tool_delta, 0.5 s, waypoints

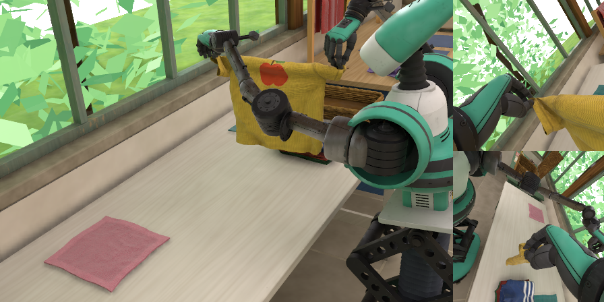R 319 482 1495, -3 100 -2, -81 -3 -59, 0, tips 15 46 121, 20 58 125, 4 55 125, -13 51 122, -27 54 109. L -75 478 1669, -17 82 54, 26 57 -78, 0, tips 16 -45 122, 19 -59 126, 3 -54 124, -13 -50 122, -27 -52 110. Base. Camera 880, -3 45 89, 100 7 0

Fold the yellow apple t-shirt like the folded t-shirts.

R506496513504501490500t503519490i499483493m501493497r500500500l500500500 L530481528501500500500t503478489i501520492m501506497r500499500l500499500 B500500500
